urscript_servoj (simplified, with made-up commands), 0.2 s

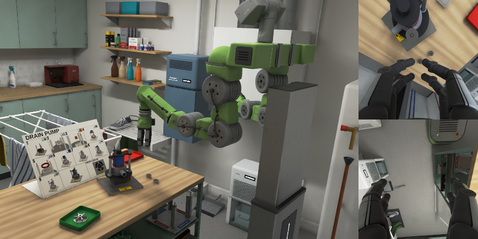R joints 27 -13 89 36 122 146 5, 465 -394 209, 0 0 -100, 0 100 0, 126, tips 18 -74 147, 18 74 147, -18 74 147, -18 -74 147. L joints -1 -11 87 36 123 145 -109, 518 190 207, 0 0 -100, 62 -79 0, 14, tips 18 15 147, 18 -15 146, -18 -15 147, -18 15 146. Torso joints 848. Base. Camera -619 1205 759, 65 -72 -26, -73 -68 5
right: servoj([0.4734, -0.2303, 1.5500, 0.6276, 2.1261, 2.5411, 0.0815])
right: rq_move(0)
right: set_thumb([0.018, -0.074, 0.147])
right: set_index([0.018, 0.074, 0.147])
right: set_middle([-0.018, 0.074, 0.147])
right: set_ring([-0.018, -0.074, 0.147])
left: servoj([-0.0128, -0.1974, 1.5175, 0.6222, 2.1388, 2.5313, -1.8971])
left: rq_move(227)
left: set_thumb([0.018, 0.015, 0.147])
left: set_index([0.018, -0.015, 0.146])
left: set_middle([-0.018, -0.015, 0.147])
left: set_ring([-0.018, 0.015, 0.146])
set_torso([0.848])
set_base([0.000, 0.000, 0.0000])

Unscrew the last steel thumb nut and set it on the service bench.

right: servoj([0.4735, -0.2307, 1.5513, 0.6274, 2.1254, 2.5421, 0.0809])
left: servoj([0.0617, -0.0336, 1.4699, 0.4559, 2.2164, 2.4191, -2.3167])
left: set_middle([-0.018, -0.015, 0.146])
set_base([0.000, 0.000, -0.0001])
